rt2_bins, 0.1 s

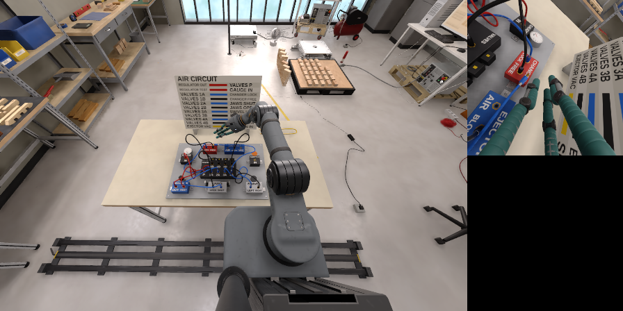R 698 276 107, 5 77 -64, 21 62 76, 24. Base. Head 0 57. Camera 10 169 911, 54 0 -84, 0 -100 0

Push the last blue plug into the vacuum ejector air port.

0 128 128 127 128 128 128 207 128 128 128 128 128
